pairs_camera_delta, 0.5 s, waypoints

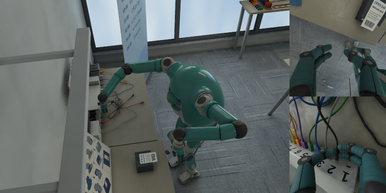R -335 92 2161, -8 35 93, 23 92 -32, 3, tips 0 -12 129, 12 8 130, -12 8 130. L 189 362 1535, 2 70 72, -43 -64 63, 30, tips 0 24 145, 12 -23 146, -12 -23 146. Base. Camera 2312, -5 -73 -69

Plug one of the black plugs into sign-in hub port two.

R: position x=-9 y=-2 z=-4 rotation rx=+0.0 ry=-0.1 rz=+0.0 grip=-3 thumb thumb_x=+0 thumb_y=+10 thumb_z=-6 index index_x=+0 index_y=-9 index_z=-5 middle middle_x=+0 middle_y=-9 middle_z=-5 | L: position x=+0 y=+0 z=+0 grip=-1 thumb thumb_x=+0 thumb_y=+0 thumb_z=+0 index index_x=+0 index_y=+0 index_z=+0 middle middle_x=+0 middle_y=-1 middle_z=+0 | base forward=+0 left=+0 turn_left=+0.0
